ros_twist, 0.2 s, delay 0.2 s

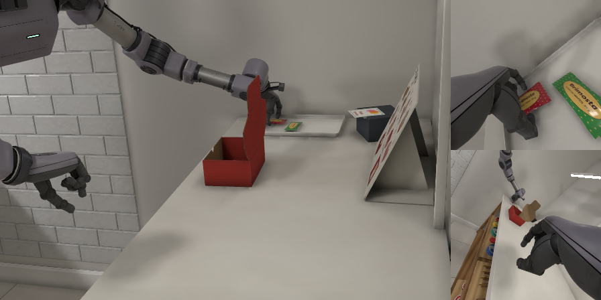R 476 -198 160, 13 37 -92, -2 93 37, 13, tips 15 27 124, 22 66 125, 5 44 74, -11 40 66, -27 38 59. L 309 768 5, 0 0 -100, 26 -96 0, 33, tips 15 -13 111, 24 -80 112, 5 -43 74, -11 -40 66, -27 -38 59. Base. Camera 1304 -819 588, -57 75 -34, 81 58 -8

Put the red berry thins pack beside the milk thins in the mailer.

right_twist: {linear: {x: 0.000, y: 0.000, z: 0.000}, angular: {x: 0.00, y: 0.00, z: 0.00}}
right_gripper: {position: 0.013}
right_thumb: {thumb_x: 0.000, thumb_y: 0.000, thumb_z: 0.000}
right_index: {index_x: 0.000, index_y: 0.000, index_z: 0.000}
right_middle: {middle_x: 0.000, middle_y: 0.000, middle_z: 0.000}
right_ring: {ring_x: 0.000, ring_y: 0.000, ring_z: 0.000}
right_little: {little_x: 0.000, little_y: 0.000, little_z: 0.000}
left_twist: {linear: {x: 0.001, y: 0.000, z: -0.003}, angular: {x: 0.00, y: 0.00, z: 0.00}}
left_gripper: {position: 0.027}
left_thumb: {thumb_x: -0.003, thumb_y: 0.002, thumb_z: 0.007}
left_index: {index_x: -0.001, index_y: 0.001, index_z: 0.001}
left_middle: {middle_x: 0.000, middle_y: 0.000, middle_z: -0.005}
left_ring: {ring_x: 0.001, ring_y: -0.001, ring_z: -0.008}
left_little: {little_x: 0.000, little_y: 0.000, little_z: 0.000}
cmd_vel: {linear: {x: 0.000, y: 0.000}, angular: {z: 0.00}}
